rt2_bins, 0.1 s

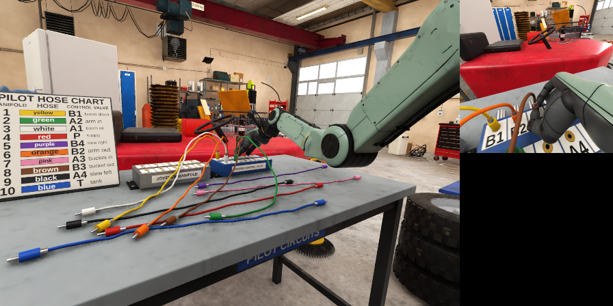R 829 -269 914, 45 43 -78, 70 -72 1, 2, tips 24 40 129, 25 69 131, 8 54 75, -13 52 67. Camera 133 435 1100, 71 -68 -18, -69 -73 4

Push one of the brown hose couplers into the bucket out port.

0 128 128 127 128 128 128 255 128 128 128 128 128 128 128 128 128 128 128 128
